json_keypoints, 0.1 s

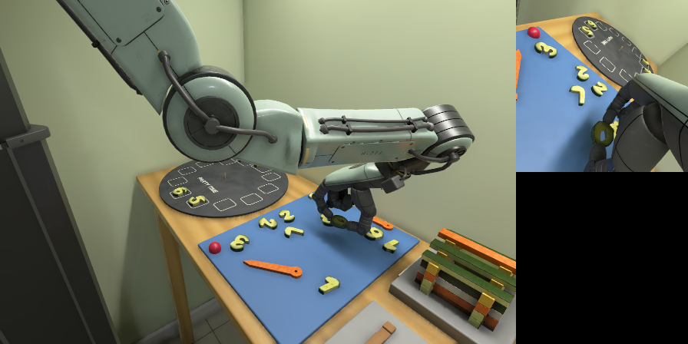R 431 321 911, -1 0 -100, -86 51 1, 20, tips 23 29 129, 23 83 130, 8 53 80, -14 51 71. Base. Camera 415 -185 1270, -28 85 -44, 95 32 0
{"arm": {"points": [432.6, 321.1, 1030.7, 448.5, 311.1, 910.5, 413.9, 331.7, 911.0], "thumb": [22.7, 28.7, 128.6], "index": [23.1, 82.6, 130.3], "middle": [7.8, 53.5, 80.3], "ring": [-13.7, 50.6, 71.2]}, "base": [0.0, 0.0, 0.000]}

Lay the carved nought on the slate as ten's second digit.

{"arm": {"points": [383.8, 357.2, 1032.5, 391.9, 350.2, 912.3, 373.1, 367.2, 912.7], "thumb": [22.7, 31.4, 127.8], "index": [23.1, 79.9, 129.5], "middle": [7.9, 53.0, 80.6], "ring": [-13.7, 50.2, 71.6]}}
